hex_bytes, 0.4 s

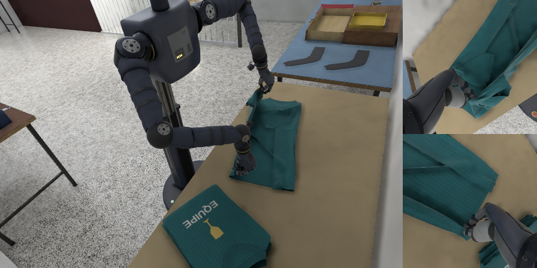R 42 875 743, -51 83 23, 75 56 -35, 0, tips 16 38 126, 21 52 126, 8 51 126, -12 47 122, -28 49 109. L 217 796 1205, -31 92 23, -75 -38 54, 0, tips 6 -53 119, 20 -37 120, 4 -60 131, -11 -42 119, -28 -49 109. Base. Camera 942, -10 66 75, 99 15 0

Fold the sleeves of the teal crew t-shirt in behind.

81D87B7D28F37D57C5FFF80080080080080080080080080080080080080080080078D6468356D784677FFF1800800800800800800800800800800800800800800800800800800
